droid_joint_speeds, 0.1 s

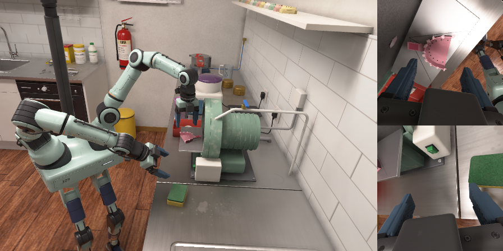R joints -9 42 29 96 -8 19 -16, 424 185 103, 19 72 -67, 74 -55 -37, 94. L joints 71 10 66 87 -29 82 -28, 341 376 202, 0 1 -100, -40 -92 0, 75. Torso joints 325. Camera 1063 -332 751, -62 62 -49, 69 72 5

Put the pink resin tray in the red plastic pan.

[0.01, -0.01, 0.01, 0.01, 0.00, 0.00, 0.00, 0.00, -0.05, 0.09, -0.03, 0.07, -0.09, -0.09, 0.07, 0.20, 0.000]
